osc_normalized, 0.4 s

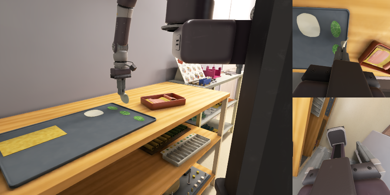R 322 -138 1098, 0 0 -100, 0 -100 0, 94. L 433 440 963, 0 0 -100, 68 -74 0, 4. Base. Camera -437 267 1195, 96 5 -29, 5 -100 2

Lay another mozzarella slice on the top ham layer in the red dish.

[0.000, 0.000, 0.000, 0.000, 0.000, 0.000, -1.00, 0.265, -0.493, 0.044, -0.003, 0.008, -0.169, 0.86, 0.000, 0.000, 0.000]
